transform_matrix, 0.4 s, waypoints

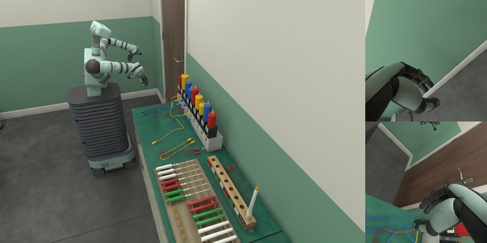R 380 -329 240, 18 -9 -98, 43 90 -1, 21, tips 13 22 104, 20 56 105, 6 56 105. L 375 601 73, -24 4 -97, 25 -96 -10, 21, tips 13 -23 104, 20 -56 106, 5 -57 105. Base. Camera 147 -1903 1076, 25 76 -60, 95 -32 0
right matrix: -0.887 0.428 0.176 0.380 0.418 0.904 -0.091 -0.329 -0.198 -0.007 -0.980 0.240; gripper: 0.021; thumb: 0.013 0.022 0.104; index: 0.020 0.056 0.105; middle: 0.006 0.056 0.105
left matrix: 0.937 0.254 -0.241 0.375 0.271 -0.962 0.042 0.601 -0.221 -0.105 -0.970 0.073; gripper: 0.021; thumb: 0.013 -0.023 0.104; index: 0.020 -0.056 0.106; middle: 0.005 -0.057 0.105
base: 0.000 0.000 0.000

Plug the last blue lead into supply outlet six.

right matrix: -0.887 0.428 0.176 0.379 0.419 0.904 -0.088 -0.331 -0.197 -0.004 -0.980 0.240; index: 0.020 0.057 0.105
left matrix: 0.937 0.253 -0.241 0.374 0.272 -0.961 0.045 0.599 -0.220 -0.108 -0.969 0.075; gripper: 0.022; thumb: 0.013 -0.023 0.105
base: 0.000 -0.039 0.000
